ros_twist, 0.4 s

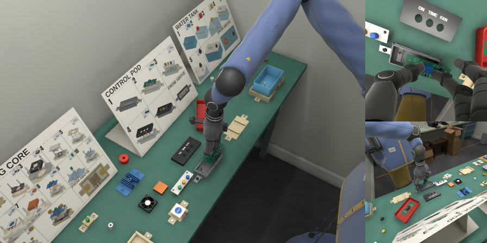R 666 -45 867, 0 -1 -100, 9 -100 1, 35, tips 0 -14 176, 15 66 178, -15 21 179. Camera 488 703 1888, 24 -61 -75, -93 -37 0

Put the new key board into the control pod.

twist: {linear: {x: 0.011, y: 0.059, z: -0.030}, angular: {x: -0.01, y: -0.01, z: 0.03}}
gripper: {position: 0.020}
thumb: {thumb_x: 0.000, thumb_y: 0.000, thumb_z: 0.000}
index: {index_x: 0.000, index_y: 0.000, index_z: 0.000}
middle: {middle_x: 0.000, middle_y: 0.000, middle_z: 0.000}
